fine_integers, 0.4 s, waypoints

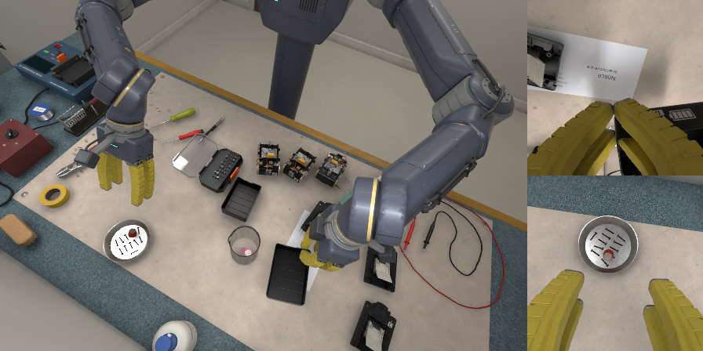R 807 -112 131, 47 0 -88, -1 -100 0, 61. L 747 314 113, 9 -13 -99, 97 22 6, 0. Camera 926 233 660, -49 -14 -86, -42 91 8
80658,-11187,13106,30443,-172,7686,6069,74712,31375,11300,18727,23309,-752,0

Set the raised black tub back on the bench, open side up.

78492,-11635,15316,30460,-157,7590,6006,74883,31398,5479,18721,22449,-1253,21
